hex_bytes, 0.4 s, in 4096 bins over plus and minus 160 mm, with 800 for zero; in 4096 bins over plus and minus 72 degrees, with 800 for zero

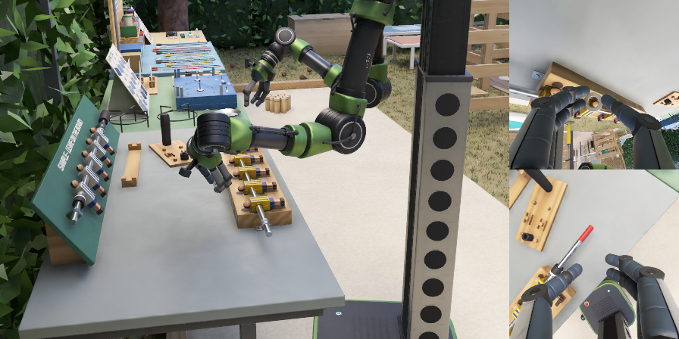R -25 529 2102, -36 93 12, 58 12 80, 33, tips 0 -26 145, 12 24 147, -12 25 146. L -116 581 1482, 16 87 46, -71 -22 67, 18, tips 0 19 145, 12 -15 145, -12 -19 147. Base. Camera 1514, -1 35 94, 100 3 0

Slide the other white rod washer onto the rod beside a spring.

7FE7FB7FE800800800BC1800800800800800800800800800A3438B5BC6F774B6D5F8B800800800800800800800800800800800800
